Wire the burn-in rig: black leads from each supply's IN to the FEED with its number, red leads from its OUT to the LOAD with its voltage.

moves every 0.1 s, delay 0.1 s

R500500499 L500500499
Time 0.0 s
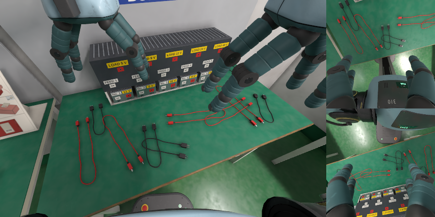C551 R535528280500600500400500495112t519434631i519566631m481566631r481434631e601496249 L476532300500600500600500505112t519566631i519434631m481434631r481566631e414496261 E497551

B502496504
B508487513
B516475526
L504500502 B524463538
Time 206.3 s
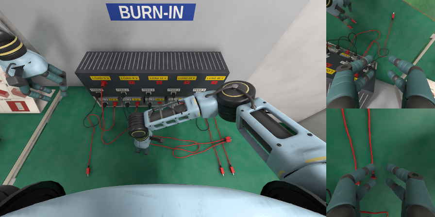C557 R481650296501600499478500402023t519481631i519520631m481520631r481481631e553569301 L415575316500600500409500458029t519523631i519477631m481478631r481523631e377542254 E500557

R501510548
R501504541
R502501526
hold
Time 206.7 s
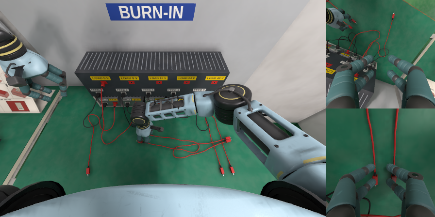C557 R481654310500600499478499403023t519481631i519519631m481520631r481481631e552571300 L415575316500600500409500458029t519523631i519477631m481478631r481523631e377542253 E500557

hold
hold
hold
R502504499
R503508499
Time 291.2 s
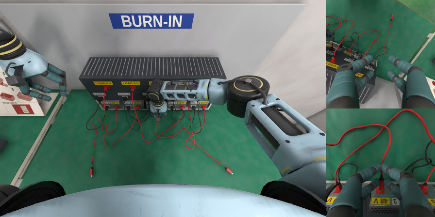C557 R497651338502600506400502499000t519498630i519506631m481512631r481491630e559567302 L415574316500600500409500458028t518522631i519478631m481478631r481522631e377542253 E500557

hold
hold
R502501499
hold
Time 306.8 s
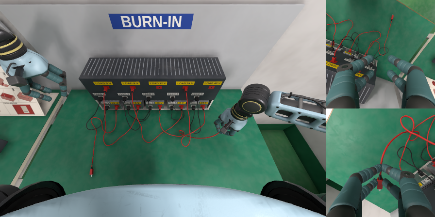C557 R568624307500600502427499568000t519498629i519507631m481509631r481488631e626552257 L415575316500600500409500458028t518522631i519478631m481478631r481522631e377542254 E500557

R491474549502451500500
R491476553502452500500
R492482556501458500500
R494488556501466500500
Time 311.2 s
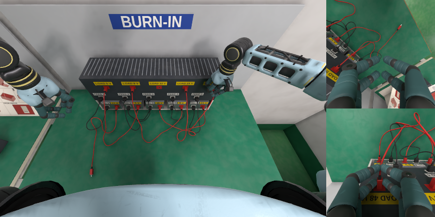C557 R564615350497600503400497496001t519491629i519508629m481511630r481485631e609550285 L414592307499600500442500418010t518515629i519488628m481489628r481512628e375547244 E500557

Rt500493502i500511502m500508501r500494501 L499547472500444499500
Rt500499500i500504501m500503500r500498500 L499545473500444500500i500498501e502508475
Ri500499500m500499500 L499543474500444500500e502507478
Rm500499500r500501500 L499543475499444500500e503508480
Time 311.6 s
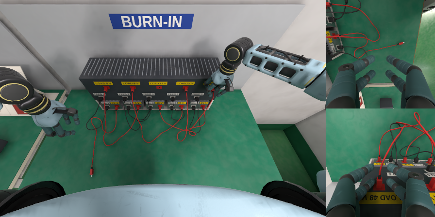C557 R565614349497600504400498495025t519480631i519521631m481521631r481479631e609550285 L414608298500600500502500400022t518519631i519481631m481481631r481519631e374550233 E500557

R500497498t500497500i500502500m500502500r500498500 L499543475500444500500
R500489493t500497500 L499543476500444500500
R500480485 L499543475500444500500
R501474475 L499544474500444500500
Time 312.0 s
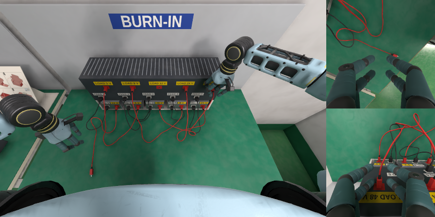C557 R564613348497600504400498495028t519478631i519522631m481522631r481478631e610550284 L413622291500600500561500421023t518520631i519480631m481481631r481519631e375552227 E500557

R503472466500501500500e517489481 L499545473500444500500
R509470460499505500500e522488473 L499547472500444500500
R517466457499510500500 L499549472500445501500
R527459455498516499500 L499550474500449501500e498499509
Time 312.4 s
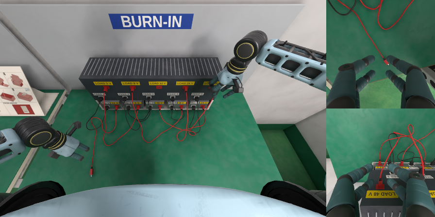C557 R566604338498600504400498498029t519477631i519523631m481522631r481477631e615547278 L413638282501600499596499472023t518520631i519480631m481481631r481519631e375551223 E500557

R537454454497521499500 L499549476500454501500e497499518
R542451454497525499500 L499543482500463500500e497500522
R544450456497525499500 L500535487501472500500e497501522
R540455462497522499500 L500522492501483500500
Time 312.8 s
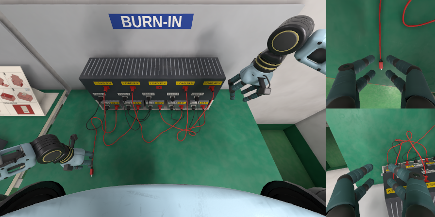C557 R577589324499600503402498521029t519477631i519523631m481522631r481477631e623544264 L412654275500600499598500522023t518520631i519480631m481481631r481519631e375551228 E500557

R535461470497518500500
R527470484497513500500
R519479495498509500500
R511487501 L500500500
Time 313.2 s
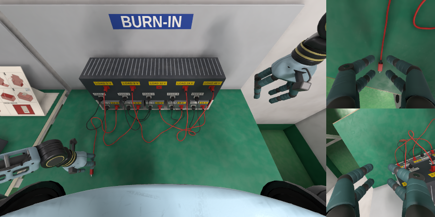C557 R588577315500600501408499540029t519477631i519523631m481522631r481477631e627543253 L412658274500600500595500532023t518520631i519480631m481481631r481519631e374551232 E500557

hold
hold
hold
hold
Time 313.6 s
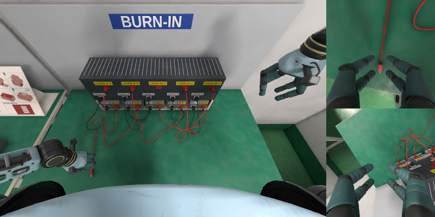C557 R590575316500600500409500542029t519477631i519523631m481522631r481477631e627543253 L412658274500600500595500532023t518520631i519480631m481481631r481519631e374551232 E500557

hold
L501505499500502500500
L501512499500504500500
L501518499500505500500
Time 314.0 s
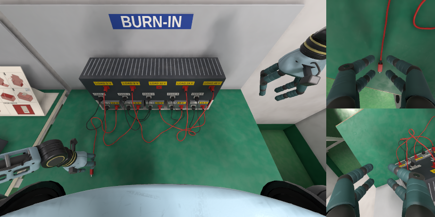C557 R590575316500600500409500542029t519477631i519523631m481522631r481477631e627543253 L412658274500600500595500531023t518520631i519480631m481481631r481519631e374552232 E500557

L501521499500504500500
L501519499
L501515498
L500510498
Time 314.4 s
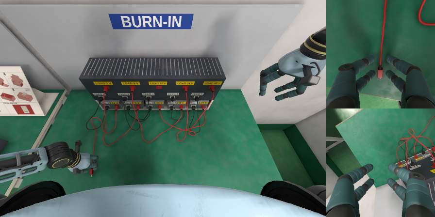C557 R590575316500600500409500542029t519477631i519523631m481522631r481477631e627543253 L413665274500600500596500527023t518520631i519480631m481481631r481519631e374554238 E500557

hold
hold
hold
hold
Lt500495500i500505500m500504500r500495500
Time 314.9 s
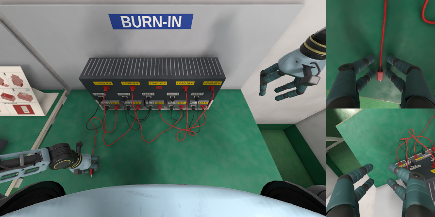C557 R590575316500600500409500542029t519477631i519523631m481522631r481477631e627543253 L412667274500600500596500527023t518520631i519481631m481481631r481519631e374555240 E500557

hold
Lt500495500r500495500
L500502500t500495500i500506500m500504501r500495500
Lt500495500m500504501r500495500
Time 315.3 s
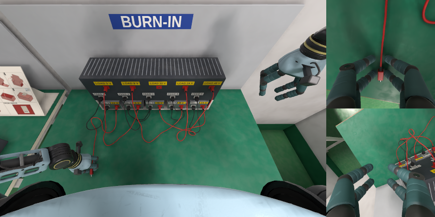C557 R590575316500600500409500542029t519477631i519523631m481522631r481477631e627543253 L412667274500600500596500527017t518515631i519482631m481484631r481515631e374555240 E500557

Lt500495500i500506500m500504500r500495500
L501502500t500495500i500507500m500501500r500499500
Lt500495500i500507499
Lt500495500i500508499
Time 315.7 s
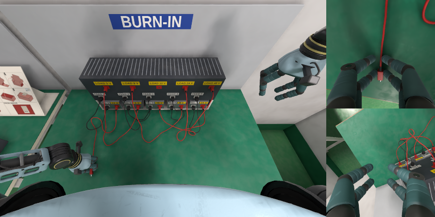C557 R590575316500600500409500542029t519477631i519523631m481522631r481477631e627543254 L412666274499600500596501528010t518509631i519482632m481486632r481513632e374555240 E500557

Lt500495500i500508499
L501501500t500495500i500508499
L501498500t500495500i500509499
L502493500
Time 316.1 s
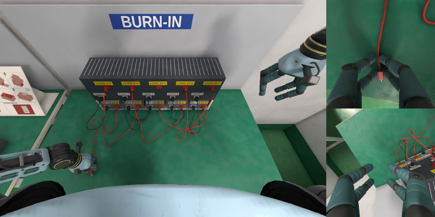C557 R590575316500600500409500542029t519477631i519523631m481522631r481477631e627543254 L412666274499600500596501528003t518503631i519484633m481486632r481513632e374555240 E500557

L501485500i500508498
L500478499i500509498
L500475498i500510498e498489482
L500478498500501500500t500489494i500518492m500515494r500485494
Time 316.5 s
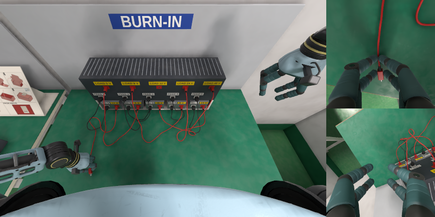C557 R590575316500600500409500542029t519477631i519523631m481522631r481477631e627543253 L413662274500600500596500527000t518503632i519487633m481486632r481513632e374553236 E500557

L500486499t500472480i500541470m500539474r500461473
Lt500461464i500552443m500551449r500450448
Lt500459458i500553433m500551439r500449439
Li500552434m500550440r500450440
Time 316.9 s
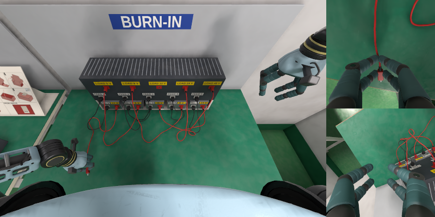C557 R590575316500600500409500542029t519477631i519523631m481522631r481477631e627543253 L412657274500600500596500526000t518499630i519490632m481489631r481510631e374551233 E500557

Lt500464464i500551436
Lt501466466i500551435
hold
hold
L500499501500501500500
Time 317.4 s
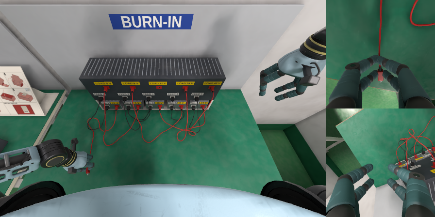C557 R590575316500600500409500542029t519477631i519523631m481522631r481477631e627543253 L413657274500600500596500526000t519497628i519490632m481489631r481510631e374551233 E500557

L497496512500506500500
L494491527500513500500
L490486544500524500500
L489482556500532500500
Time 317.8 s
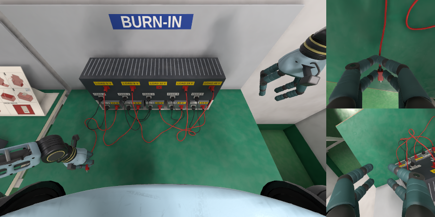C557 R590575316500600500409500542029t519477631i519523631m481522631r481477631e627543253 L411656279500600500598500518000t519497628i519490632m481489631r481510631e374551234 E500557

L495476558500538500500
L503470554500541500500
L517464540500543500500
L529460526500545500500
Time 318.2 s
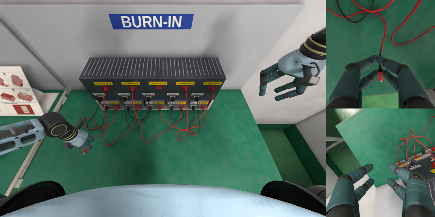C557 R590575316500600500409500542029t519477631i519523631m481522631r481477631e627543253 L410648297500600499597500476000t519497628i519490632m481489631r481510631e375553242 E500557

L539458511500546500500
L544458501500548500500
L546460495500549501500
L546461493500549500500
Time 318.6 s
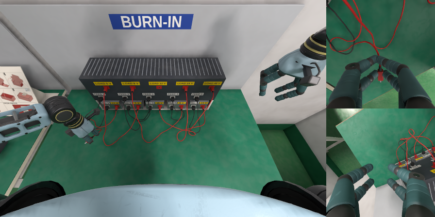C557 R590575316500600500409500542029t519477631i519523631m481522631r481477631e627543253 L422634302499600499572500431000t519497628i519490632m481489631r481510631e375553248 E500557

L546462492500549500500
L545463492500549500500
L545464493500549500500e510494534
L546465495500549500500e515494540
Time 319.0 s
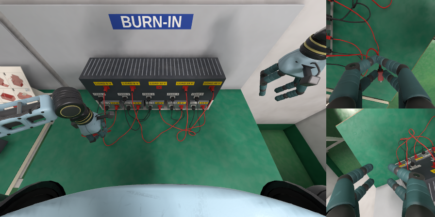C557 R590575316500600500409500542029t519477631i519523631m481522631r481477631e627543253 L437622300498600500524501403000t519497628i519490632m481489631r481510631e377553255 E500557

L548468500500549500500e520492547
L550473506500549500500
L551480514500549500500
L552487521500549500500t500466467
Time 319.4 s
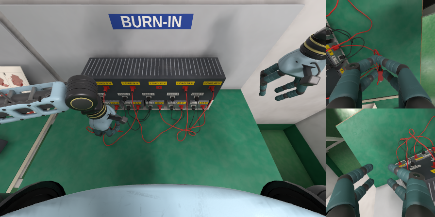C557 R590575316500600500409500542029t519477631i519523631m481522631r481477631e627543253 L453612300498600502469501405000t519497628i519490632m481489631r481510631e382551269 E500557

L552493528500549500500
L553499533501549499500
L554503537501549499500e550500543
L555505541501549498500e551499538
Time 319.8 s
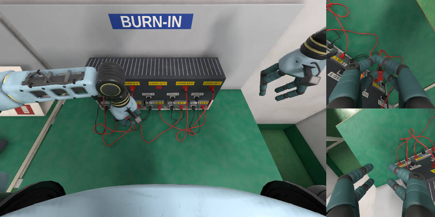C557 R590575316500600500409500542029t519477631i519523631m481522631r481477631e627543253 L471609310498600502423500436000t519497628i519490632m481489631r481510631e396550286 E500557

L555507546501548499500
L553508550501546499500
L546509553502539498500
L535510553502530498500
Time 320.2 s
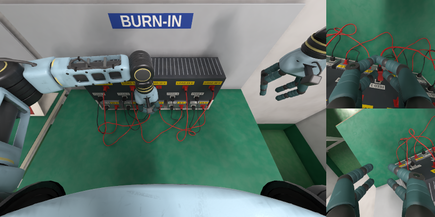C557 R590574316500600500409500542029t519477631i519523631m481522631r481477631e627543253 L489611325500600502401500485000t519497628i519490632m481489631r481510631e414550298 E500557

L521510547502518498500
L509509538502509499500
L502506524
hold
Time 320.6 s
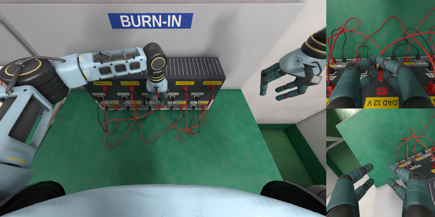C557 R589574315500600500409500542029t519477631i519523631m481522631r481477631e627543252 L496614339502600502400502507000t519497628i519490632m481489631r481510631e427552303 E500557

L498501504
hold
hold
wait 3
L498500499
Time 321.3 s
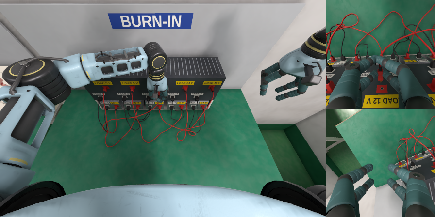C557 R590574315500600500409500542029t519477631i519523631m481522631r481477631e627543253 L496615342502600503400502506000t519497628i519490632m481489631r481510631e428553303 E500557

hold
L498500499
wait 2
L499499503
L499498506500499501500
L499498509
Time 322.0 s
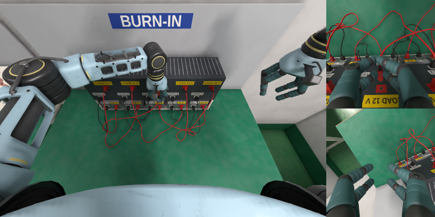C557 R590574315500600500409500542029t519477631i519523631m481522631r481477631e627543253 L496615342502600503400502506000t519497628i519490632m481489631r481510631e428553303 E500557

L499499510
L498499509
L499499507
L499499506
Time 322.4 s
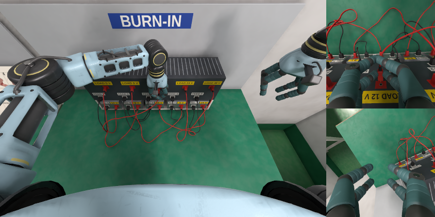C557 R590574315500600500409500542029t519477631i519523631m481522631r481477631e627543253 L496615346501600503400501506000t519497628i519490632m481489631r481510631e430553303 E500557

L499499506
L499499507
L499499508
L499498509
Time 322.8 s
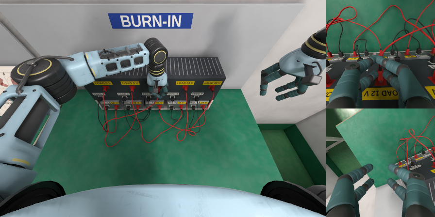C557 R590574315500600500409500542029t519477631i519523631m481522631r481477631e627543253 L496615348501600503400501506000t519497628i519490632m481489631r481510631e432553304 E500557

L499498510
L499498511
L499499513e506496500
hold
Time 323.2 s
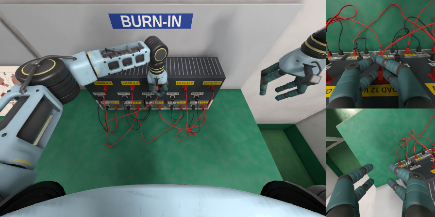C557 R590574316500600501409500542029t519477631i519523631m481522631r481477631e627543254 L496614351501600503400501506000t519497628i519490632m481489631r481510631e434553305 E500557

Lm500550441
L498499506
L498499504
hold
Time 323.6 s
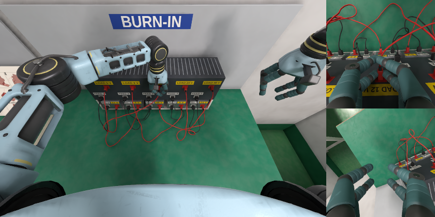C557 R590574316500600501409500542029t519477631i519523631m481522631r481477631e627543255 L496615352501600502400501506000t519497628i519490632m481489631r481510631e435553306 E500557

hold
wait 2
L499499501
L499499499i500551436m500550442r500450441
Lt500476480i500546456m500544460r500456460
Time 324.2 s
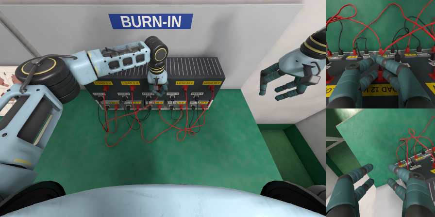C557 R590574316500600500409500542029t519477631i519523631m481522631r481477631e627543254 L496615351501600503400501506000t519497628i519490632m481489631r481510631e434553305 E500557

L498499499t500501497i500520487m500519489r500481489
Lt500520503i500494498m500495500r500506500
Lt500522503i500490499m500491500r500509500
L498499499t500522503m500490500r500509500
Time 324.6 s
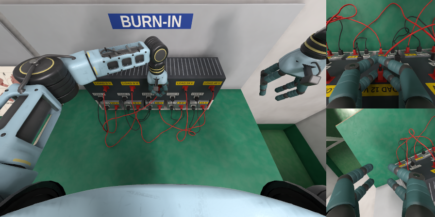C557 R590574316500600500409500542029t519477631i519523631m481522631r481477631e627543253 L496614350501600503400501506000t518503628i519491630m481488631r481512631e433552304 E500557

Lt500518503i500493501m500493501r500507500
Lt500506501m500498501r500502500
L499498497i500496500m500497500r500503500
L500489492t500498500m500498500
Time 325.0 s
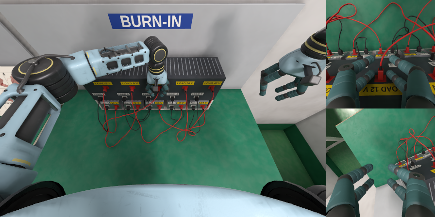C557 R589574315500600500409500542029t519477631i519523631m481522631r481477631e627543252 L496614350501600503400501505028t518525631i519481631m481479631r481521631e433552304 E500557

L499479484t500498500i500497500r500501500
L497471468500499500500
L494469454
L487476446499497500500e468489492
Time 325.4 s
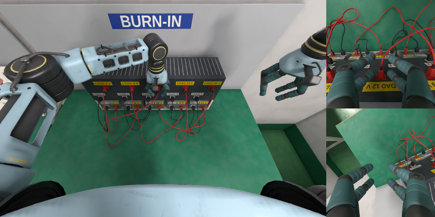C557 R590574315500600500409500542029t519477631i519523631m481522631r481477631e627543252 L496609346501600504400501505029t518523631i519478631m481478631r481523631e430550303 E500557

L479483446499495500500e464490489
L466487454498493500500
L455486464498492500500
L442480475498490500500
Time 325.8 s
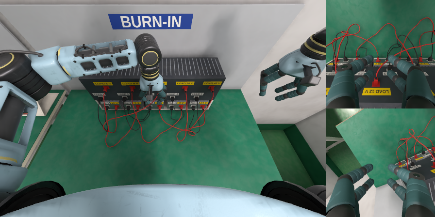C557 R590575315500600500409500542029t519477631i519523631m481522631r481477631e627543253 L490603329501600504400501501028t518522631i519478631m481478631r481522631e418547300 E500557

L432474481498488501500
L425470486498486501500
L422467489498486501500e447491454
L421467490498485501500e453490451
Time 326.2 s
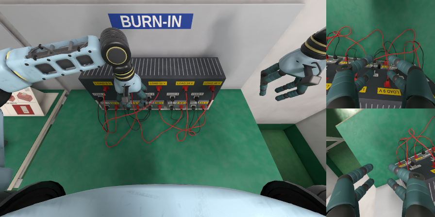C557 R590574315500600500409500542029t519477631i519523631m481522631r481477631e627543252 L471595323501600503401501488029t518522631i519478631m481478631r481522631e400545290 E500557

L421467491498486501500
L422467491498486500500
L422468491498487500500
L425470490498488500500
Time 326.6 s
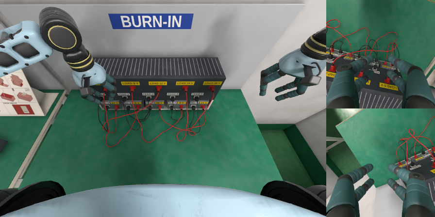C557 R590574316500600500409500542029t519477631i519523631m481522631r481477631e627543253 L445585320501600502404501473029t518522631i519478631m481478631r481522631e385542273 E500557

L429475490498489501500
L440482490499491501500
L451488491
L469494493
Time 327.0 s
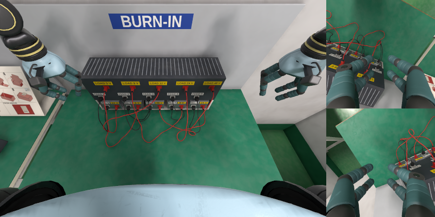C557 R590574316500600500409500542029t519477631i519523631m481522631r481477631e627543253 L423576318501600500408501461029t518522631i519478631m481478631r481522631e378543259 E500557

L484497496499498501500
hold
hold
hold
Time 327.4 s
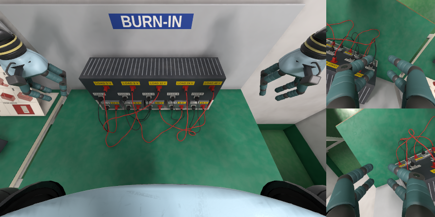C557 R590574316500600500409500542029t519477631i519523631m481522631r481477631e627543253 L415575316500600500409500458029t518522631i519478631m481478631r481522631e377544254 E500557

hold
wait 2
L501499498
hold
hold
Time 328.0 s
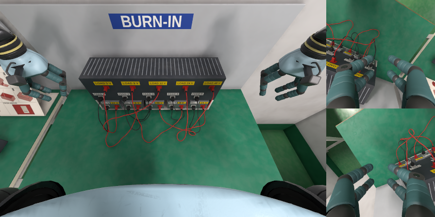C557 R590574316500600500409500542029t519477631i519523631m481522631r481477631e627543253 L415575316500600499409500458029t518522631i519478631m481478631r481522631e377544254 E500557

hold
hold
hold
hold
